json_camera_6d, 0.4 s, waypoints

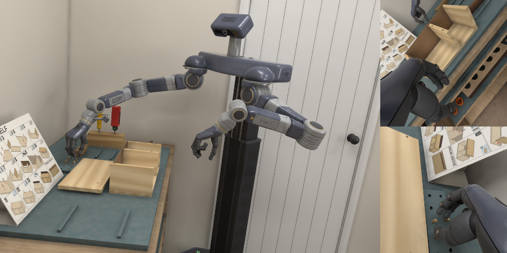R -518 122 1675, -11 96 25, -56 15 -81, 19, tips 15 30 124, 24 64 125, 6 65 125, -10 40 66, -21 39 59. L 59 117 1474, -10 96 24, 93 18 -33, 34, tips 15 -22 125, 24 -71 125, 6 -71 126, -10 -40 66, -22 -39 60. Base. Camera 678, 10 -96 -25
{"right": {"position": [-0.518, 0.122, 1.675], "rotation": [0.819, 0.228, -0.527, -0.565, 0.151, -0.811], "gripper": 0.019, "thumb": [0.015, 0.030, 0.124], "index": [0.024, 0.064, 0.125], "middle": [0.006, 0.065, 0.125], "ring": [-0.010, 0.040, 0.066], "little": [-0.021, 0.039, 0.059]}, "left": {"position": [0.059, 0.117, 1.474], "rotation": [0.362, -0.194, 0.912, 0.927, 0.179, -0.330], "gripper": 0.034, "thumb": [0.015, -0.022, 0.125], "index": [0.024, -0.071, 0.125], "middle": [0.006, -0.071, 0.126], "ring": [-0.010, -0.040, 0.066], "little": [-0.022, -0.039, 0.060]}, "base": [0.000, 0.000, 0.000]}

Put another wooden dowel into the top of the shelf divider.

{"right": {"position": [-0.527, 0.140, 1.673], "rotation": [0.759, 0.238, -0.606, -0.643, 0.130, -0.754], "gripper": 0.019, "thumb": [0.015, 0.030, 0.124], "index": [0.023, 0.064, 0.125], "middle": [0.006, 0.064, 0.125], "ring": [-0.010, 0.040, 0.066], "little": [-0.021, 0.039, 0.059]}, "left": {"position": [0.059, 0.117, 1.474], "rotation": [0.362, -0.194, 0.912, 0.927, 0.179, -0.330], "gripper": 0.034, "thumb": [0.015, -0.022, 0.125], "index": [0.024, -0.071, 0.125], "middle": [0.006, -0.072, 0.126], "ring": [-0.010, -0.041, 0.066], "little": [-0.021, -0.039, 0.059]}, "base": [0.000, 0.000, 0.000]}
